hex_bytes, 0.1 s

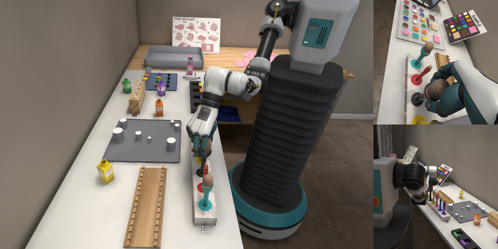R 73 472 543, 4 100 -2, -49 0 -87, 36, tips 16 21 125, 24 71 126, 6 71 125, -10 43 56, -22 41 51. Base. Camera 620, 2 57 82, 100 -3 0

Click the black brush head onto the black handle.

803801820800800800C8B800800800800800800800800800800800800800800800800800800
